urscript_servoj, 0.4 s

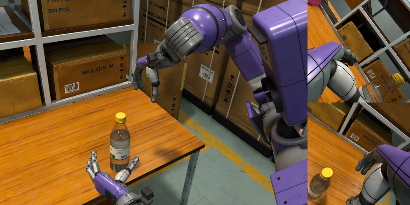R joints 169 17 -103 90 100 -107 109, 493 -62 296, 0 0 -100, 69 -72 0, 60, tips 15 9 125, 24 84 125, 7 84 126, -10 40 66. L joints 72 57 -50 115 -115 7 -89, 549 61 139, 9 -100 0, -100 -9 0, 96, tips 15 13 123, 21 -106 124, 4 -106 125, -12 -107 122. Torso joints 369. Camera 400 607 708, 8 -83 -55, -98 -16 9
servoj([2.9417, 0.2994, -1.8017, 1.5776, 1.7490, -1.8710, 1.8985]) # right
rq_move(96) # right
set_thumb([0.015, 0.009, 0.125]) # right
set_index([0.024, 0.084, 0.125]) # right
set_middle([0.007, 0.084, 0.126]) # right
set_ring([-0.010, 0.040, 0.066]) # right
servoj([1.2559, 0.9913, -0.8771, 2.0121, -2.0033, 0.1168, -1.5513]) # left
rq_move(0) # left
set_thumb([0.015, 0.013, 0.123]) # left
set_index([0.021, -0.106, 0.124]) # left
set_middle([0.004, -0.106, 0.125]) # left
set_ring([-0.012, -0.107, 0.122]) # left
set_torso([0.369])

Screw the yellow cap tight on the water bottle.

set_ring([-0.010, 0.041, 0.065]) # right
servoj([1.3233, 1.0407, -0.9570, 2.0108, -1.9349, 0.0683, -1.5765]) # left
set_index([0.021, -0.105, 0.124]) # left
set_middle([0.005, -0.107, 0.125]) # left
